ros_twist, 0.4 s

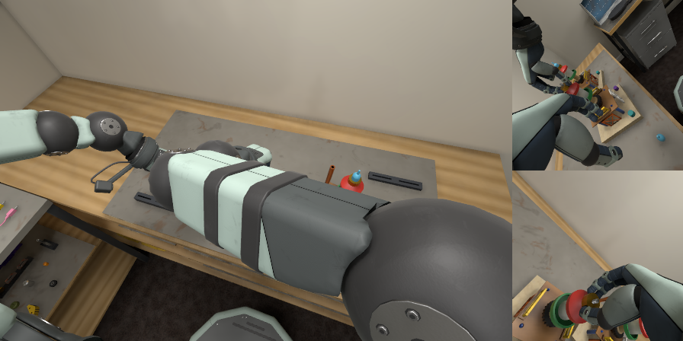R 469 37 237, 1 0 -100, 98 -18 1, 19, tips 13 22 105, 20 52 105, 5 55 106, -8 36 47. L 409 182 204, 0 0 -100, -21 98 0, 51, tips 13 -8 105, 20 -71 106, 5 -71 105, -8 -34 56. Base. Camera 219 -87 675, 50 23 -83, 32 -94 -7

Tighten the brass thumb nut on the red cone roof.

right_twist: {linear: {x: 0.000, y: 0.000, z: 0.000}, angular: {x: 0.00, y: 0.00, z: 0.00}}
right_gripper: {position: 0.021}
right_thumb: {thumb_x: 0.000, thumb_y: -0.023, thumb_z: 0.004}
right_index: {index_x: 0.003, index_y: 0.014, index_z: 0.003}
right_middle: {middle_x: 0.001, middle_y: 0.017, middle_z: 0.005}
right_ring: {ring_x: 0.000, ring_y: 0.000, ring_z: 0.000}
left_twist: {linear: {x: 0.000, y: 0.000, z: 0.000}, angular: {x: 0.00, y: 0.00, z: 0.00}}
left_gripper: {position: 0.050}
left_thumb: {thumb_x: 0.000, thumb_y: 0.000, thumb_z: 0.000}
left_index: {index_x: 0.000, index_y: 0.000, index_z: 0.000}
left_middle: {middle_x: 0.000, middle_y: 0.000, middle_z: 0.000}
left_ring: {ring_x: 0.000, ring_y: 0.000, ring_z: 0.000}
cmd_vel: {linear: {x: 0.000, y: 0.000}, angular: {z: 0.000}}
